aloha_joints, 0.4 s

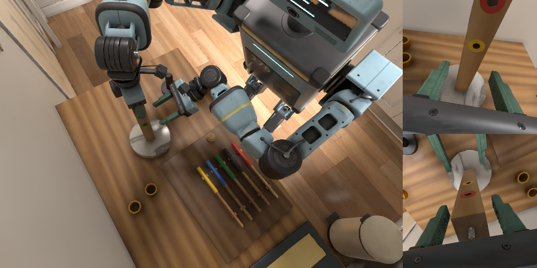R joints 140 24 -99 69 -67 100 -114, 569 -160 299, -1 1 -100, 35 94 1, 64. L joints 111 2 -90 105 -153 84 86, 517 -138 198, 82 -31 -48, -35 -94 0, 60. Torso joints 433. Base. Camera 692 192 925, -29 -24 -93, -73 68 5
[1.939, 0.028, -1.563, 1.837, -2.679, 1.474, 1.502, 0.54, 2.439, 0.413, -1.728, 1.210, -1.171, 1.746, -1.987, 0.58, 0.433, 0.000, 0.000, 0.000]

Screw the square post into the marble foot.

[1.941, 0.026, -1.561, 1.841, -2.676, 1.482, 1.504, 0.54, 2.438, 0.414, -1.728, 1.214, -1.173, 1.744, -1.985, 0.22, 0.433, 0.000, 0.000, 0.000]
